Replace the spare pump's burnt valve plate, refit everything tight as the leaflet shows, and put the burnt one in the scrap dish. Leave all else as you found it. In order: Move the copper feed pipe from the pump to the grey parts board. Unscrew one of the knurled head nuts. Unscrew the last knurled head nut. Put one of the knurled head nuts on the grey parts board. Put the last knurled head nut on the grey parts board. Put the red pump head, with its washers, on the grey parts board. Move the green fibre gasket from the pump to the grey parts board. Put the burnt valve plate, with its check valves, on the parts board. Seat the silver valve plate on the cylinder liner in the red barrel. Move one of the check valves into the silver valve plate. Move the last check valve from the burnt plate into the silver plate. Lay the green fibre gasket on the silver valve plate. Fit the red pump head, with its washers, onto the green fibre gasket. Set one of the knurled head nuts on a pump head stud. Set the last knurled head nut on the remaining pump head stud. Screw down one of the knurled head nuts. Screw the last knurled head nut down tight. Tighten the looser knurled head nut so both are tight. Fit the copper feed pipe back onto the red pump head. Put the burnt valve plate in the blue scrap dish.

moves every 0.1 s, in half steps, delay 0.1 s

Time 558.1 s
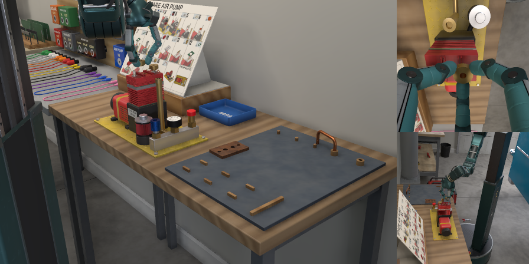C522 R456567542500600500401500486020t500482653i516509653m484509652e450528478

Ri490493495m508495496
Ri490493495m508495496
Ri491493495m508495496
Ri491493495m508495496
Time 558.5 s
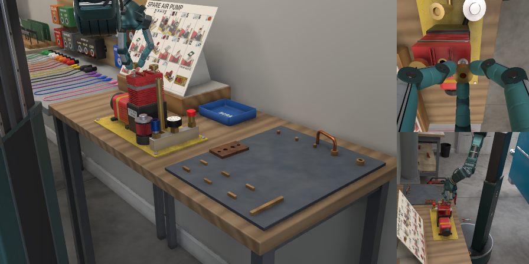C522 R454568543500600500401500486020t500482653i516509653m484509652e450527478

R500504500i491493495m508495496
R500508500i491493495m508495496
R500508500i491493495m508495496
R500506500i491493495m508495496
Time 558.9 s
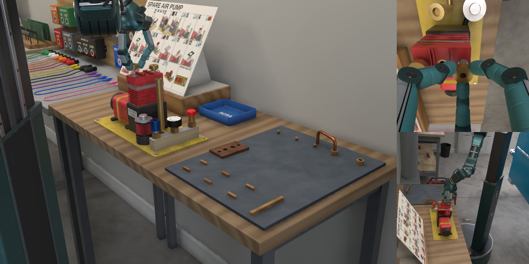C522 R454570543500600500401500486020t500482653i516509653m484509652e450528478

R500504500i491493495m508495496
R500504500i491493495m508495496
Ri491493495m508495496
Ri491493495m508495496
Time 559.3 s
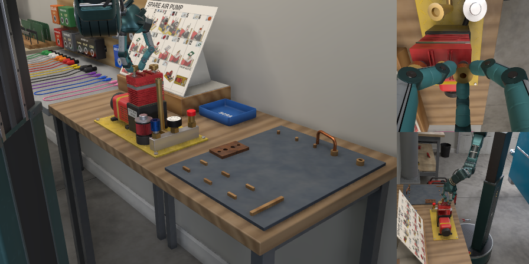C522 R454571543500600500401500486020t500482653i516509653m484509652e450528478

Ri491493495m508495496
Ri491493495m508495496
Ri491493495m508495496
R500504500t500508496i491493495m508495496
R500506500i491493495m508495496
R501508497i491493495m508495496
R501506497i491493495m508495496
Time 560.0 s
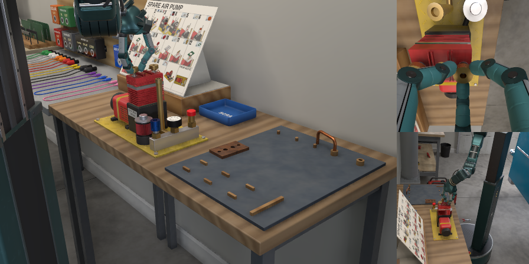C522 R454572543500600500401500486020t500482652i516509653m484509652e450528477

R500504500i491493495m508495496
R500500500i490492494m509494495
Ri491493495m509494496
Ri491493495m508494496
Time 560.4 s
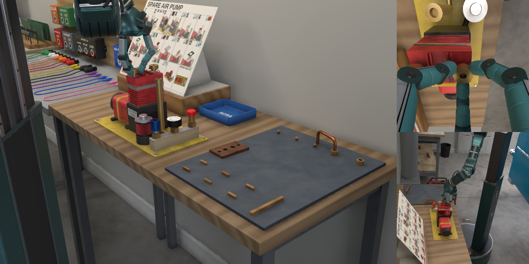C522 R454572543500600500401500486021t500482652i517510653m483510652e450528477

Rt500506497i493495496m506496497
Rt500502499i498498499m502499499
Rt500499500i501500500m499500500
Rt500499500m499501500
Rt500498500i501501500m498501500
Rt500498500i502501500m498501500
Rt500494500i505503500m495503500
Rt500492500i507504500m495503500
hold
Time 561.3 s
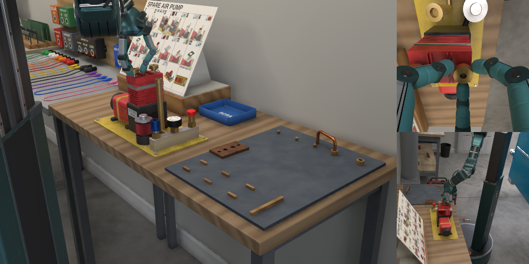C522 R454572543500600500401500486033t500475652i521512653m478513652e450528477

Ri503502500
Rm499501500
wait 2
R500484500t500495500i505503500m495503500
R502468499500498500500t500489500i510506500m490506500
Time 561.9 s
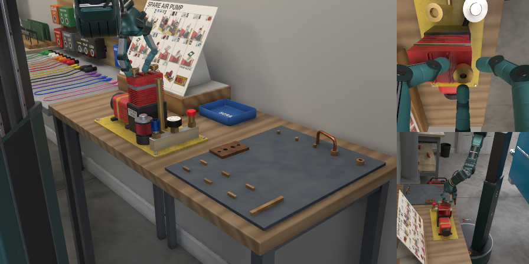C522 R454572543500600500401500486040t500472652i525514653m476514652e450528477

R509466495500494500500t500484500i514508500m486508500
R518476492500486500500t500483500i515509500m484509500
R529488487500478500500t500483500i516509500m484509500
R539496484500472500500t500483500i516509500m484509500
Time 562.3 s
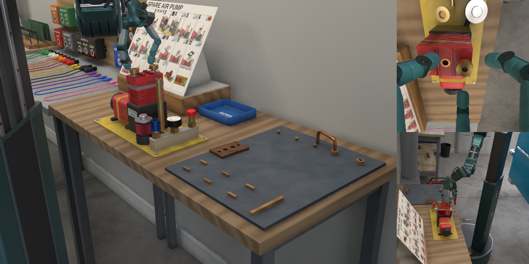C522 R457566542500600500402500479076t500453652i540523653m460523653e452530476

R543500482499468498500t500482500i516509500m484509500
R543502482499468498500t500482500i516509500m484509500
R543502482500468500500t500483500i516509499m484509499
R541504483500470500500t500483499i516509499m484509499
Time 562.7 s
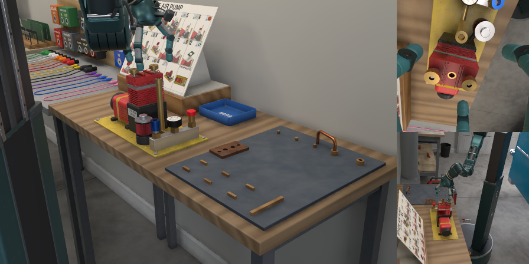C522 R466566538500600500410500456121t500430653i559534653m441534653e457536470

R535514485500474500500t500488500
R529524487500478500500
R517518493500486500500t500498500
hold
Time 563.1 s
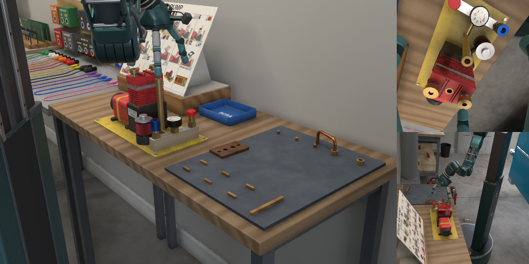C522 R473569535500600500420500440148t500416653i573542652m428542652e461540465

R500502500
hold
Rm499500500
Rt500496498i504502498m496502498
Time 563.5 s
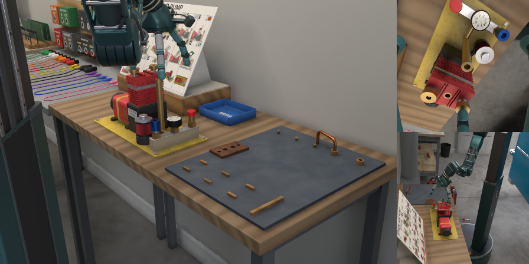C522 R473570535500600500420500440148t500415652i573542652m427542652e461541465

Rt500488493i511506494m489506494
Rt500481487i518510489m483510489
Rt500481486i518510487m482510487
hold
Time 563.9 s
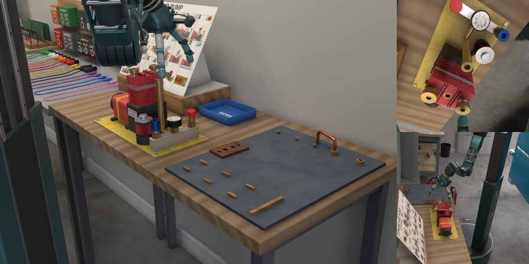C522 R474570535500600500420500440148t500401643i586549645m415549645e461541465

Rt500494495
hold
hold
R500516500
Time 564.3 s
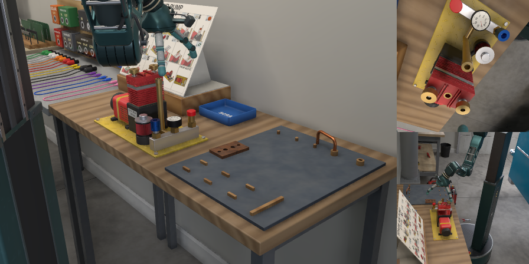C522 R474570535500600500420500440148t500391635i594554638m407554638e461540465

R500532500
R501534497
R504526499
R518514503
